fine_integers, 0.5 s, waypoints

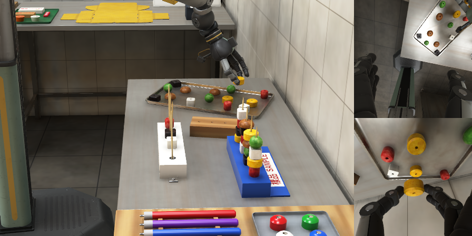R 683 -333 103, 47 -26 -84, 49 87 0, 33, tips 0 -24 144, 23 106 126, 0 27 148, -23 33 146. L 483 -55 405, 0 0 -100, 0 -100 0, 126, tips 0 76 145, 23 -74 147, 0 -74 147, -23 -74 147. Base. Camera 111 -2166 717, 18 91 -37, 98 -19 0
68300,-33343,10281,6497,24968,-1912,3348,0,-2447,14442,2303,10579,12609,0,2671,14764,-2303,3261,14645,48262,-5475,40461,-31399,3,43,12610,0,7574,14486,2303,-7403,14656,0,-7403,14656,-2303,-7403,14656,0,0,0

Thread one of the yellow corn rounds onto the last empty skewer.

61571,-42726,14890,4946,25260,-1435,1849,0,-1987,14334,2303,10585,12604,0,2017,14602,-2303,3324,14697,48272,-5483,40443,-31390,1,37,12610,0,7574,14486,2303,-7403,14656,0,-7403,14656,-2303,-7403,14656,-4,5,3
